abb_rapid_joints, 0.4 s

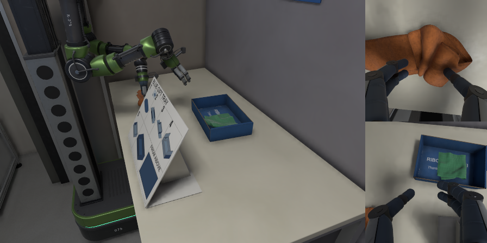R joints 15 -12 123 44 -99 66, 462 -224 201, 50 0 -87, 16 -98 9, 42, tips 0 -30 145, 12 29 147, -12 29 146. L joints -38 -14 103 29 -73 116, 303 2 40, 1 12 -99, -12 -98 -12, 66, tips 0 42 145, 12 -42 147, -12 -41 146. Torso joints 748. Base. Camera 156 -1223 625, 24 81 -53, 95 -30 -4
T_ROB_R: MoveAbsJ [14.6,-12.3,123.1,43.9,-98.7,66.2], vmax, fine, tool0;
T_ROB_R: g_MoveTo 42.2;
T_ROB_R: Set_thumb [0.0,-30.5,145.3];
T_ROB_R: Set_index [11.5,28.7,146.6];
T_ROB_R: Set_middle [-11.5,29.0,146.5];
T_ROB_L: MoveAbsJ [-37.7,-13.8,102.5,29.4,-72.9,115.8], vmax, fine, tool0;
T_ROB_L: g_MoveTo 66.3;
T_ROB_L: Set_thumb [0.0,42.0,145.4];
T_ROB_L: Set_index [11.5,-41.5,147.0];
T_ROB_L: Set_middle [-11.5,-41.4,146.4];
Set_torso [747.5];
Set_base [0.0,0.0,0.0];

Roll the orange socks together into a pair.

T_ROB_R: g_MoveTo 42.9;
T_ROB_R: Set_thumb [0.0,-30.7,145.6];
T_ROB_R: Set_index [11.5,28.8,146.7];
T_ROB_R: Set_middle [-11.5,29.8,146.9];
T_ROB_L: MoveAbsJ [-39.7,-13.0,103.6,27.5,-75.1,117.8], vmax, fine, tool0;
T_ROB_L: g_MoveTo 55.9;
T_ROB_L: Set_thumb [0.0,37.0,145.4];
T_ROB_L: Set_index [11.5,-36.5,147.0];
T_ROB_L: Set_middle [-11.5,-36.4,146.4];
Set_base [0.0,-0.1,0.0];
